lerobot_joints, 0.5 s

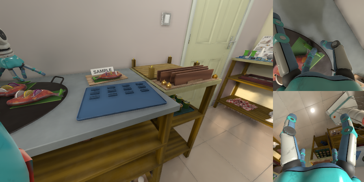R joints 66 98 -28 123 121 -110 -38, 301 -379 313, 0 0 -100, 0 100 0, 126, tips 0 -73 123, 72 0 123, 0 72 123, -72 0 123. L joints -16 106 -48 54 -26 42 -6, 149 876 33, 12 22 -97, 45 85 25, 17, tips 0 16 123, 96 0 109, 0 -15 123, -96 0 108. Torso joints 420. Base. Head 40 27. Camera 147 59 222, 68 57 -45, 64 -77 0
{"right_j1.pos": 66.1, "right_j2.pos": 98.1, "right_j3.pos": -27.5, "right_j4.pos": 123.0, "right_j5.pos": 121.4, "right_j6.pos": -109.9, "right_j7.pos": -38.4, "right_grip.pos": 100, "right_thumb_x.pos": 0.0, "right_thumb_y.pos": -72.6, "right_thumb_z.pos": 123.2, "right_index_x.pos": 72.4, "right_index_y.pos": 0.0, "right_index_z.pos": 123.3, "right_middle_x.pos": 0.0, "right_middle_y.pos": 72.4, "right_middle_z.pos": 123.3, "right_ring_x.pos": -72.4, "right_ring_y.pos": 0.0, "right_ring_z.pos": 123.3, "left_j1.pos": -16.0, "left_j2.pos": 105.7, "left_j3.pos": -48.2, "left_j4.pos": 54.1, "left_j5.pos": -26.0, "left_j6.pos": 41.9, "left_j7.pos": -5.9, "left_grip.pos": 14, "left_thumb_x.pos": 0.0, "left_thumb_y.pos": 15.9, "left_thumb_z.pos": 123.5, "left_index_x.pos": 96.0, "left_index_y.pos": 0.0, "left_index_z.pos": 108.6, "left_middle_x.pos": 0.0, "left_middle_y.pos": -15.0, "left_middle_z.pos": 123.2, "left_ring_x.pos": -96.3, "left_ring_y.pos": 0.0, "left_ring_z.pos": 108.3, "t1.pos": 420.2, "forward.pos": 0.0, "left.pos": 0.0, "turn_left.pos": 0.0, "pan.pos": 40.0, "tilt.pos": 27.0}

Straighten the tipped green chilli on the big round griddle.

{"right_j1.pos": 66.1, "right_j2.pos": 98.1, "right_j3.pos": -27.6, "right_j4.pos": 123.0, "right_j5.pos": 121.4, "right_j6.pos": -109.9, "right_j7.pos": -38.4, "right_grip.pos": 100, "right_thumb_x.pos": 0.0, "right_thumb_y.pos": -72.5, "right_thumb_z.pos": 123.2, "right_index_x.pos": 72.3, "right_index_y.pos": 0.0, "right_index_z.pos": 123.3, "right_middle_x.pos": 0.0, "right_middle_y.pos": 72.3, "right_middle_z.pos": 123.3, "right_ring_x.pos": -72.3, "right_ring_y.pos": 0.0, "right_ring_z.pos": 123.3, "left_j1.pos": -19.0, "left_j2.pos": 108.3, "left_j3.pos": -49.1, "left_j4.pos": 58.3, "left_j5.pos": -21.0, "left_j6.pos": 39.1, "left_j7.pos": -7.8, "left_grip.pos": 14, "left_thumb_x.pos": 0.0, "left_thumb_y.pos": 15.8, "left_thumb_z.pos": 123.5, "left_index_x.pos": 95.9, "left_index_y.pos": 0.0, "left_index_z.pos": 108.7, "left_middle_x.pos": 0.0, "left_middle_y.pos": -15.4, "left_middle_z.pos": 123.4, "left_ring_x.pos": -96.1, "left_ring_y.pos": 0.0, "left_ring_z.pos": 108.4, "t1.pos": 420.2, "forward.pos": 0.0, "left.pos": 0.1, "turn_left.pos": 0.0, "pan.pos": 40.0, "tilt.pos": 27.0}
